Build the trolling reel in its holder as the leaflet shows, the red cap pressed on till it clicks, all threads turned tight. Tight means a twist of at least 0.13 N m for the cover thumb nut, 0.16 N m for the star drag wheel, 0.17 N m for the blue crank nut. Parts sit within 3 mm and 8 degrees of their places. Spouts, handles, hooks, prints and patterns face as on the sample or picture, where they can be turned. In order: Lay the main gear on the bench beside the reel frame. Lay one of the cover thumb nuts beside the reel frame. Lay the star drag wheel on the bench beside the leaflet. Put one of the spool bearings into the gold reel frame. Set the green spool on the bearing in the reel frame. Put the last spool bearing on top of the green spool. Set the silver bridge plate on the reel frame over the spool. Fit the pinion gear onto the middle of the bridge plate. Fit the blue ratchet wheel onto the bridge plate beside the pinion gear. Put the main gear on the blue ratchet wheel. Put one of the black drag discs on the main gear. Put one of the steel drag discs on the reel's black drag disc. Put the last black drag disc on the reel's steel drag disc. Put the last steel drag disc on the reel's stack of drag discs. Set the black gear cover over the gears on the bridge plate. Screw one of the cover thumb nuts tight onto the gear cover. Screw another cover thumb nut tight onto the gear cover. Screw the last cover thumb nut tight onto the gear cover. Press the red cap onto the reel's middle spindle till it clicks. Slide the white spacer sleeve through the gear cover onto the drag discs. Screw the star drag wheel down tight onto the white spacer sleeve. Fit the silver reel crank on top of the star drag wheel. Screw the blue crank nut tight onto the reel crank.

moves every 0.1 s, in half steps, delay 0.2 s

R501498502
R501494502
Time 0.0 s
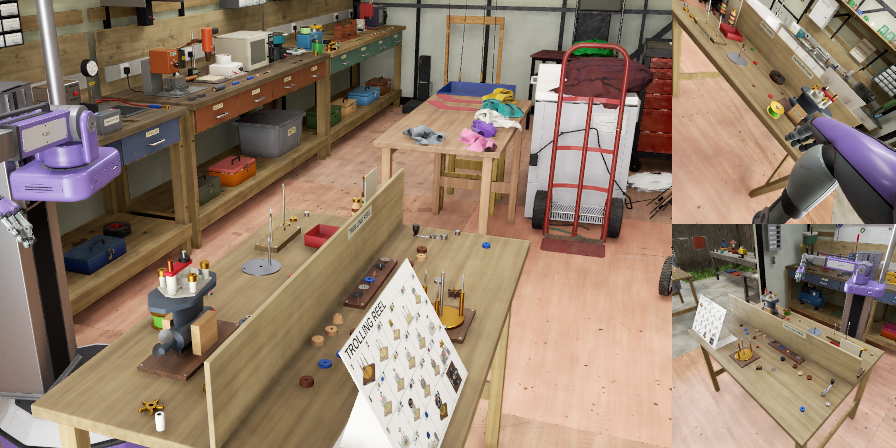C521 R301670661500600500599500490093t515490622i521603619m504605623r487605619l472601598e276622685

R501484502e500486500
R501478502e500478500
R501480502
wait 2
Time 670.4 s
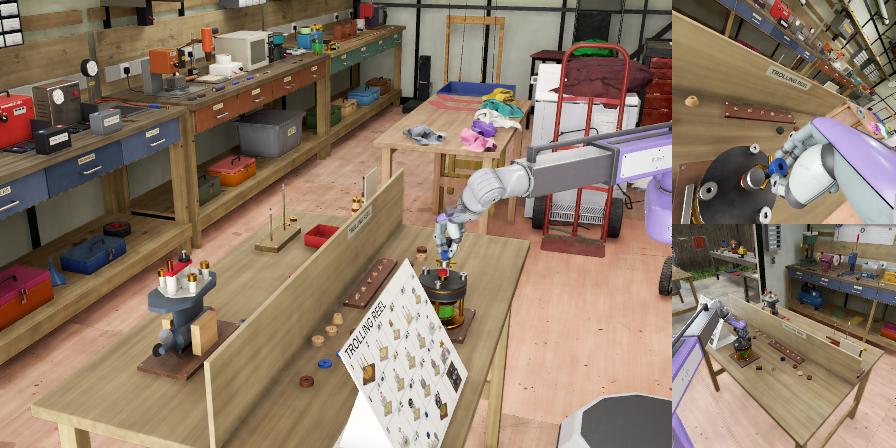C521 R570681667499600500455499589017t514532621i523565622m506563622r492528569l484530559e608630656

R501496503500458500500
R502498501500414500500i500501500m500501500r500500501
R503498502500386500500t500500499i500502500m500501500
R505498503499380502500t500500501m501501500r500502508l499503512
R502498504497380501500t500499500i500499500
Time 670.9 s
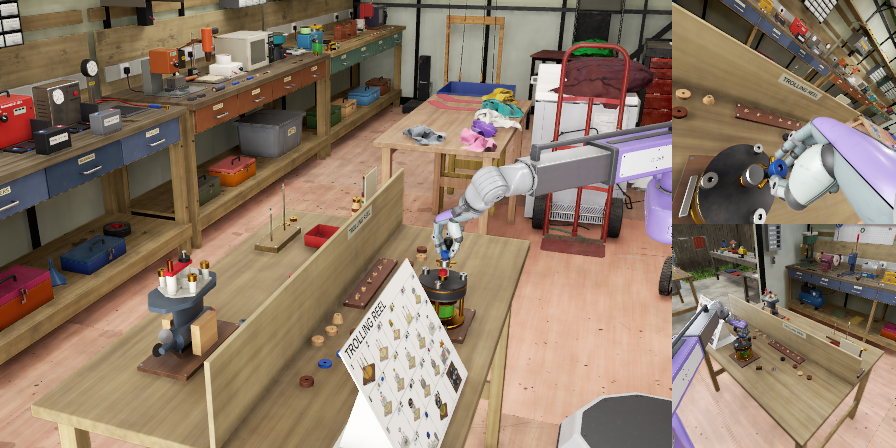C521 R569680667500600500434500575020t515530622i523566622m506565623r492529570l484530559e613630661

R502498504497388501500i500499501
R501496503498422503500
R502496501498470503500t500499500i500497500
R503498499497534501500t501500500
R503500499498584499500t501506499i500496499m500497499r500500498l500500499
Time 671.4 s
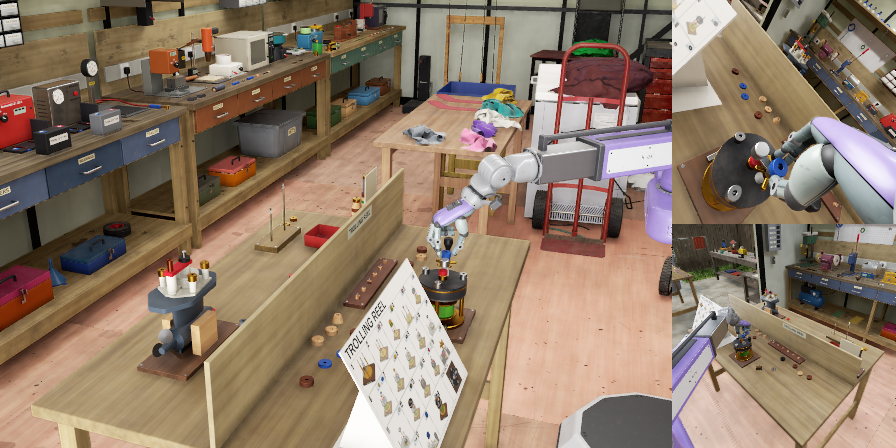C521 R570680668500600501400500493022t515529622i523567623m507566623r492531579l482532570e621630682

R501498498500612500500t501512497i499494499m499494498r500499496l501499496
R500498500502622501500t501515495i499493498m499492497
R501496503502624501500t501512496r500499496l501499496
R501496503502616501500t501509497i499495499m500494498
R501496503503580499500t500503499i500499500m500499500r500500501l500500501
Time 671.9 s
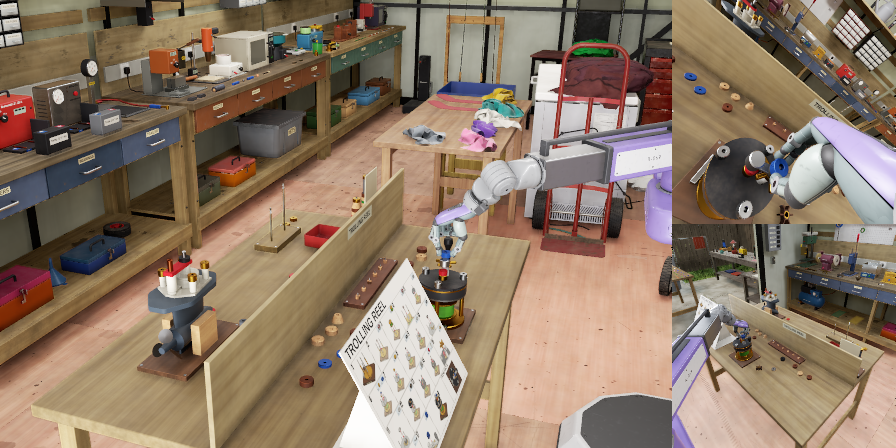C521 R570681667500600499415500553017t515532621i524564623m506565622r492531576l483532567e618630668

R502496504503530499500t500499500i500501500m500502500
R502496504501466498500m500502500
R503498502500416500500t500499500i500502500m500502500
R503498502500386500500m500502500
R503498502500380500500t500499501m501500501r500501502l499501504
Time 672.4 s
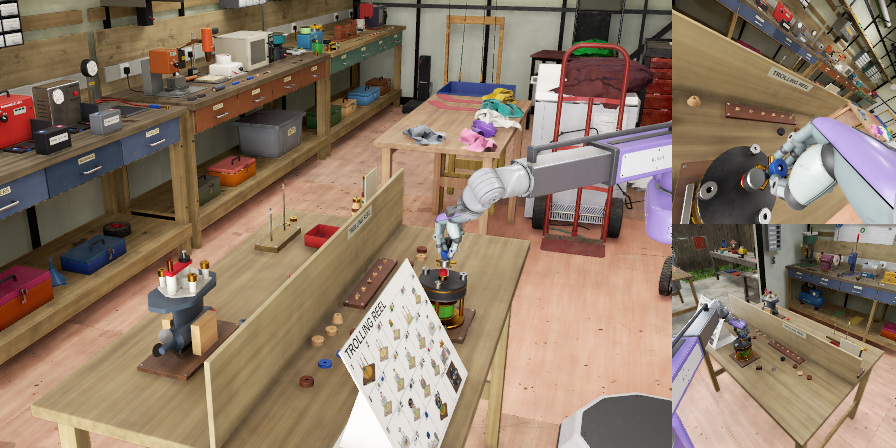C521 R569680667500600500448500585020t515530621i524565623m506566622r492530576l483531567e610630658

R502496504499378502500i500497500m501496500
R502496504499386502500
R501496503498422503500m500499500
R502496501497468501500t500505499i499500500m500498500r500500499
R503498499497532501500t501511496i499497499m499496498r500499496l501500498
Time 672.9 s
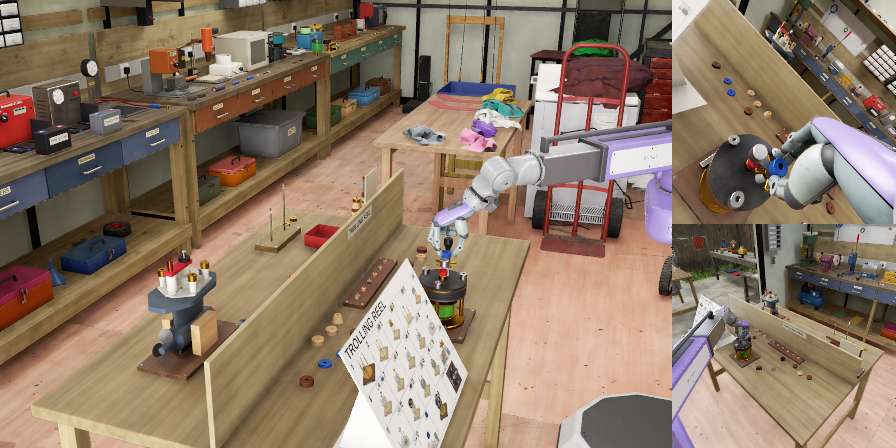C521 R570681668500600501400500505021t515529622i524565623m507565623r492531578l482532570e621630679

R503498499498584499500t501514495i499495498m499494497l502499496
R501498498500614500500i499494498m499493497r500499496
R500496500502622501500t502512496i499493498m500492497r500499496l502499496
R499496502502624501500r500499496l501499496
R499496502502616501500t502509497i499495499m500494498l501500498
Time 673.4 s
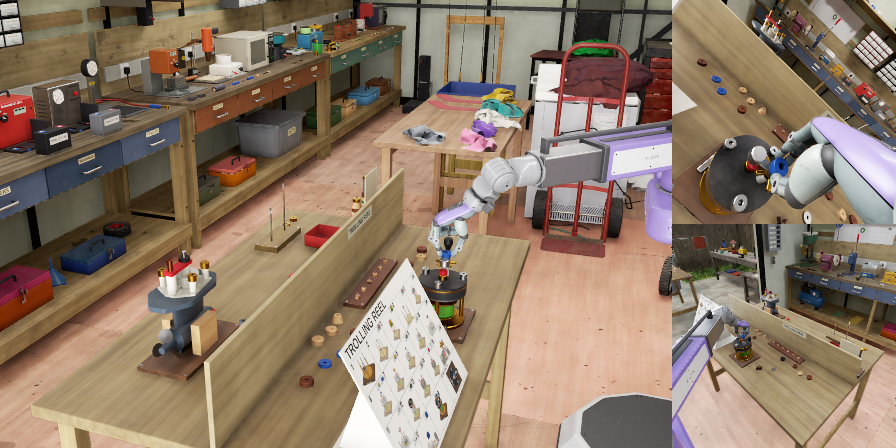C521 R570681667501600499403501525017t514532621i524564622m506565622r492531575l483532568e620630672

R501496503502578501500t500503499i500499500m500498500r500500501l500500501
R502496501503530499500t500501500i500501500m499501500
R502496501503466499500t500500499i500502500m500501500r500501502l500500503
R501498503500416500500t500500499m500502500
R504498505500386500500i500502500
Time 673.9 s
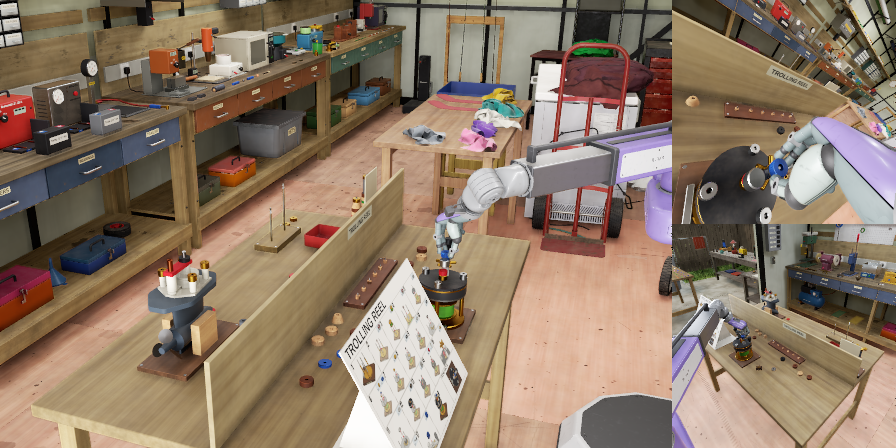C521 R570681667499600500455500589019t514530622i524564622m506565623r492530574l483531565e608630657

R504496505500380500500t501499501i500502501m500499500r499501503l499502505
R503496502499380502500t501498501i500499501m500496500
R501496503496386502500
R501496503498420503500t500501500i500496500m500499500
R501496503499470502500t500506499m500498499r500499499l501500500
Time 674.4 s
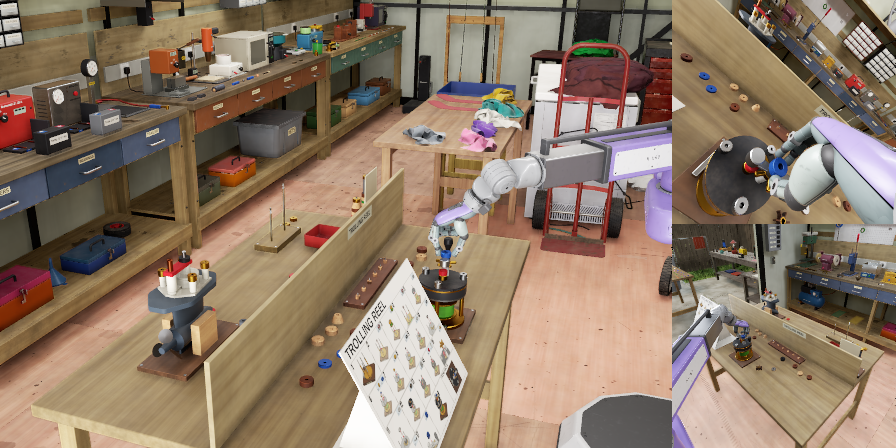C521 R570681667501600501406500533022t515529621i524567623m506566623r492531576l482531568e621630675

R503498499499534502500t501512497i499494499m500496498r500499496l501499497
R503500499498586499500t502515495i499493498m500494497l502499496
R501498498499614502500r500499496
R500498500500620500500t503513496i499491498m500492498r500499496l502500496
R500496500502622501500r500499496l501499496
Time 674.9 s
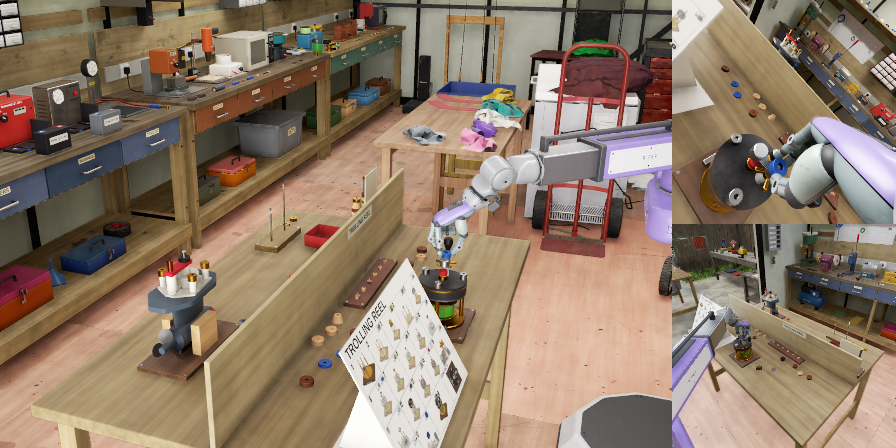C521 R570681668500600500401500515017t514532621i524565623m506564622r491531576l482531568e621630677

R500496500502614501500r500499496
R500496500502578501500m499493497r500499496l501499496
hold
Rt504513496i498493499r500499496l501500497
Rt504512496m500494498r500499496
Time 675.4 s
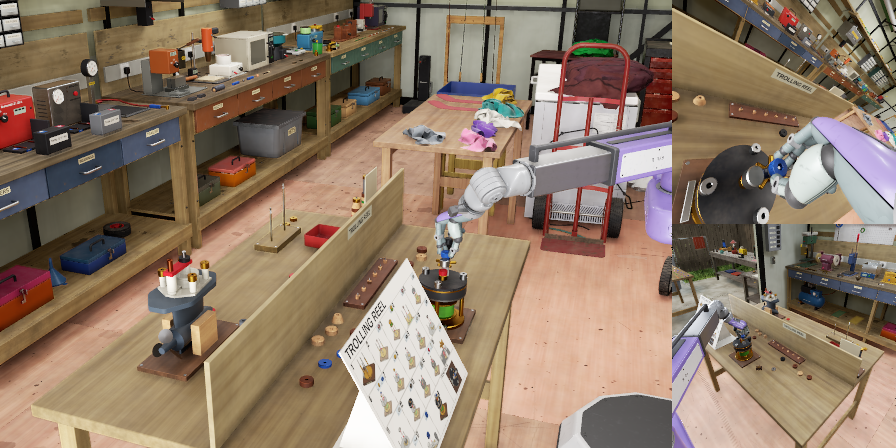C521 R570681667499600500452500588016t514532621i524564623m506563623r492529571l483530562e609630657

Rt504508498i499495499m500497499r500499496l500501498
R502498501500502500500t501504499i500498500m500498500r500500499l500501500
R502498501500504500500t499500500i501500500m500500499r500501502l500500501
R502498501500480500500i500501500m500500499
R502498501500434500500t500499500i500501500m500501500
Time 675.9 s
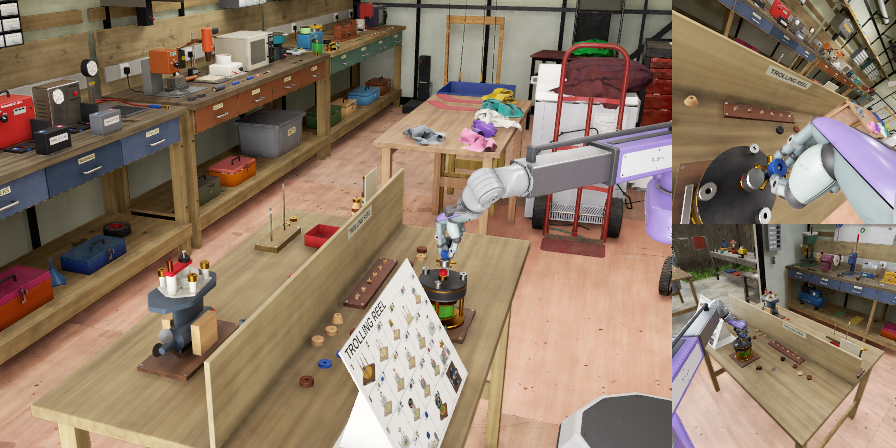C521 R570680667499600500455500589017t514531622i524564623m506563623r492528567l483530558e608630656

R502498504500398500500i500501500m500501500
R502498504500382500500t500499500i500501500m500501500
R503498502499378502500t501504499i499496499m500499499r499502508l499502511
R503498502499380502500t502510498i499493499m500496499r500501506l499502510
R502496504498404503500t502515495i499490498m500493498r500501500l500501504
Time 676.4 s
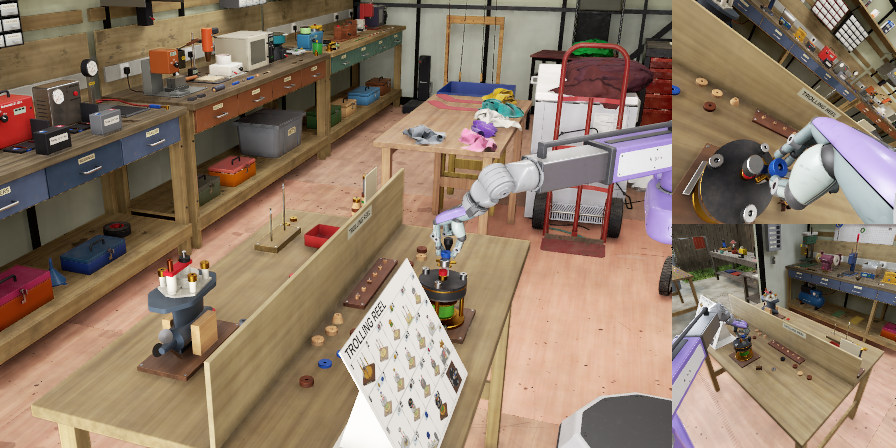C521 R570681667501600500414500552021t514529622i524566623m506565623r492529569l483530559e618630667

R501496503496444502500t502514495i498489497m500492497r500499496l501500496
R501496503497502501500t501514495l502500496
R502496501498562499500t500511496i498492498m500495498r500499496l501500496
R503496499500602500500t500510497i499493499m500497499r500499496l501500496
R502496501502620501500t501510497m500496499r500499496
